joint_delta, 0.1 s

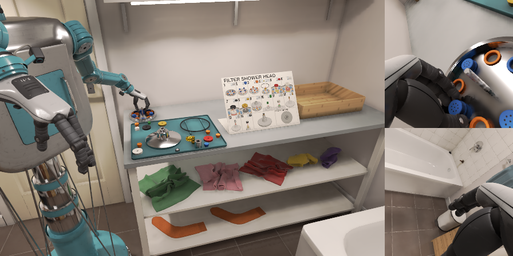R joints 66 32 -34 107 43 -109 39, 524 -216 1229, 0 0 -100, 100 0 0, 96, tips 15 -12 123, 21 106 124, 4 106 125. L joints -42 26 72 46 94 -49 -72, -97 706 825, -1 0 -100, -73 -68 1, 24, tips 17 -26 125, 25 -66 125, 7 -64 123. Torso joints 431. Base. Camera 898 -427 1465, -43 77 -47, 88 48 -3

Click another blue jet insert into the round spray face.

L475481503550496497533499t499500500i500499500m500500501 B500500500
